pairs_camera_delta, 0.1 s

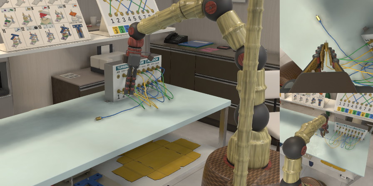R -53 -15 1752, -15 95 27, -17 -30 94, 13. Base. Camera 1467, 0 -95 -30

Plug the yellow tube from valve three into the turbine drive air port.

position x=+1 y=-30 z=+22 rotation rx=+0.0 ry=+9.0 rz=+2.9 grip=-13 | base forward=+0 left=+0 turn_left=+0.0
